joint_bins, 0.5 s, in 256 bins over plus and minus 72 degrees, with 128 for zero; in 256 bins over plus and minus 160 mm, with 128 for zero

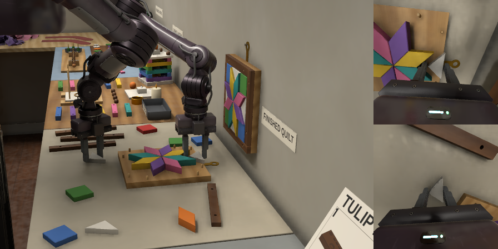R joints 50 -8 -116 81 -65 -37 -117, 191 93 16, 0 0 -100, 88 47 0, 37. L joints 55 2 -85 48 -67 -28 39, 483 -1 34, 0 0 -100, 100 1 0, 44. Torso joints 891. Base. Camera 151 -1359 600, 21 92 -32, 98 -22 1

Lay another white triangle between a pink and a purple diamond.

128 128 128 128 128 128 128 74 129 130 129 133 125 127 131 102 128 128 128 128
